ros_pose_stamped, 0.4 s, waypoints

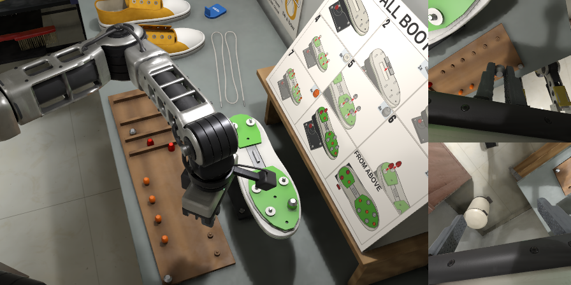R 321 -98 355, 0 0 -100, 0 100 0, 110. L 437 204 178, 0 0 -100, -33 -95 1, 16. Base. Camera 474 -176 873, -5 61 -79, 100 9 0
right_pose: {position: {x: 0.3212, y: -0.0978, z: 0.3552}, orientation: {x: 0.001, y: 1.000, z: 0.001, w: 0.000}}
right_gripper: {position: 0.1100}
left_pose: {position: {x: 0.4374, y: 0.2043, z: 0.1777}, orientation: {x: 0.986, y: -0.165, z: -0.001, w: 0.003}}
left_gripper: {position: 0.0157}
base: {forward: 0.0000, left: 0.0000, turn_left: 0.000}

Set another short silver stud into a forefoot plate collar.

left_pose: {position: {x: 0.4951, y: 0.2167, z: 0.2128}, orientation: {x: 0.997, y: 0.079, z: 0.001, w: 0.000}}
left_gripper: {position: 0.0000}
base: {forward: -0.0001, left: -0.0001, turn_left: 0.000}
